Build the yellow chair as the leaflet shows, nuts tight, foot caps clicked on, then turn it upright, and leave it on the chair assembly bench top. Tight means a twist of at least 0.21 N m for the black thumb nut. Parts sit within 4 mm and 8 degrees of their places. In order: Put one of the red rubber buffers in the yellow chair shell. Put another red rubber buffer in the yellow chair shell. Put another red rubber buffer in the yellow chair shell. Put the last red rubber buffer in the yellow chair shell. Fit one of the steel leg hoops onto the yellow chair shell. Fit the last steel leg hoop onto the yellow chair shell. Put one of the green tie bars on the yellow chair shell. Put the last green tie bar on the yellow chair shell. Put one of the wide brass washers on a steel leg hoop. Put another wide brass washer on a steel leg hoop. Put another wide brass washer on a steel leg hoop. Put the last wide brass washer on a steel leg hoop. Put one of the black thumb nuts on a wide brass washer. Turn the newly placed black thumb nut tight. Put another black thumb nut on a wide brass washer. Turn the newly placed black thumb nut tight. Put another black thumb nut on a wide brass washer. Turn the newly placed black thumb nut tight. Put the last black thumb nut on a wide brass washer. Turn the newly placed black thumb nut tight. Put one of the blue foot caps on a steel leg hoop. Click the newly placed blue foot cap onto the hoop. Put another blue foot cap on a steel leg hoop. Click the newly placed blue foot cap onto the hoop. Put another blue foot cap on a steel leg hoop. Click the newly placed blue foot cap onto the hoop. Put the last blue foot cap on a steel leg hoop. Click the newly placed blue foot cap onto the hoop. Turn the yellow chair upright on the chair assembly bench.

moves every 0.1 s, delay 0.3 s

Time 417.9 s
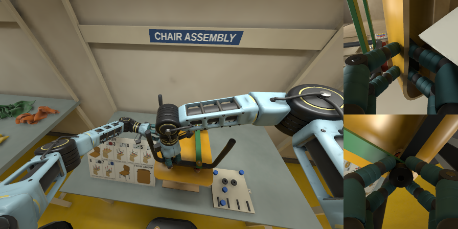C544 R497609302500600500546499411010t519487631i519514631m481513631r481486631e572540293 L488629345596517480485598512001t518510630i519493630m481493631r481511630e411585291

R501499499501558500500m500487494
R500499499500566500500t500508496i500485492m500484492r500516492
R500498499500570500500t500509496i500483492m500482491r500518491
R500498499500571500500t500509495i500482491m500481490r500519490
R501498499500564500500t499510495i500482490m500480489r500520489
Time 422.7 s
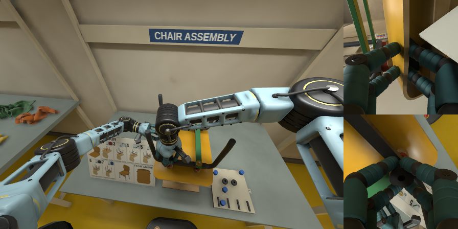C544 R497609302500600500426500433001t519490631i519507629m481512631r481495629e571536292 L488629345596517480485598512001t519510630i519493630m481493631r481511630e411584291

hold
R501497498
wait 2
Rt500501500i500502501m500499500r500497501
Rt500501500i500500499m500500501r500501500
Rt500498500i500502500m500502500r500498500
Rt500495500i500505500m500504500r500495500
Rt500490500i500511501m500509500r500487501
Ri500514501m500508499r500484501
Rt500496499i500517502m500503499r500481502
Ri500520503r500479503 Lm500535475
Ri500522504r500478504
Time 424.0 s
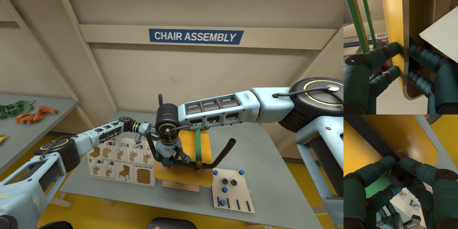C544 R497609302500600500425500433004t519486632i519507629m481515632r481495629e571536292 L488629344596517480485598512001t519510630i519493630m481493631r481511630e411584291

Ri500524505m500499500r500476505
Ri500509502r500491502
Ri500496500r500505500
Ri500491500r500509500
hold
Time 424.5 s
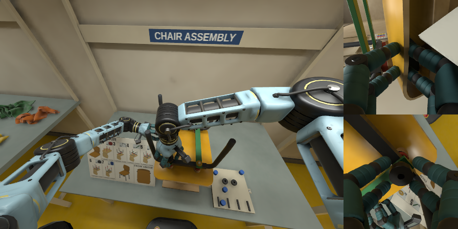C544 R497609302500600500425500434025t519481631i519522630m481520631r481478630e571536292 L488629345596517480485598512001t519510630i519493630m481493631r481511630e411584291

Rr500504500
hold
hold
hold
R501500499
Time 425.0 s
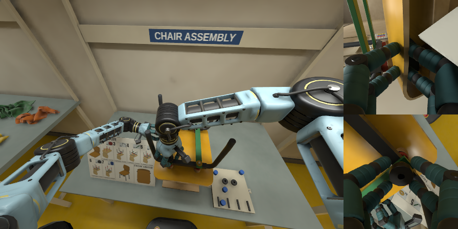C544 R497609302500600499424500435023t519481631i519520632m481519631r481481631e571536292 L488629345596517480485598512001t519510630i519493630m481493631r481511630e411584291

R501501499
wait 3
R501489499e501492498
R503479500501499501500
R514470506501492501500
R528468513500484500500
R545474522500474500500
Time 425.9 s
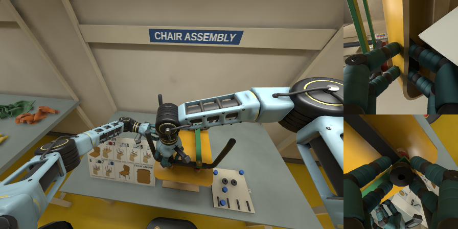C544 R497609302500600499424500435023t519481631i519520632m481519631r481481631e571536292 L488629345596517480485598512001t519510630i519493630m481493631r481511630e411584291

R558483527500468500500
R567491526500466500500
R571496522500467499500
R573498517500470499500
R575499513500472499500
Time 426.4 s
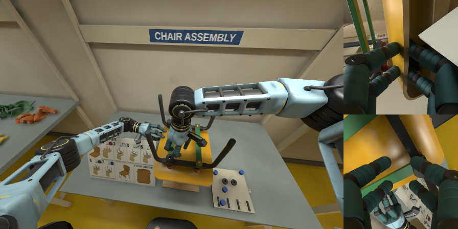C544 R508598308499600500441500420023t519481631i519520632m481519631r481481631e582533288 L488629345596517480485598512001t519510630i519493630m481493631r481511630e411585291

R576500510500473499500
R576502508500474499500
R575508505501472499500
R573516503501469499500e534513461
R568528498500465499500
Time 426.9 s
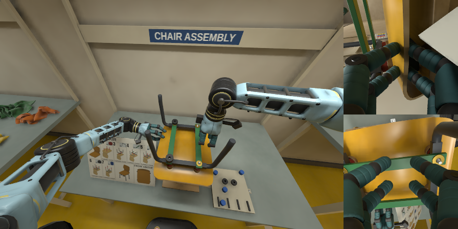C544 R533597315499600500475499403023t519481631i519520632m481519631r481481631e603537276 L488629345596517480485598512001t519510630i519493630m481493631r481511630e411584291

R561539493500462499500
R551551487500460499500
R542559483501459499500
R536564481501458499500
R532565480501459499500
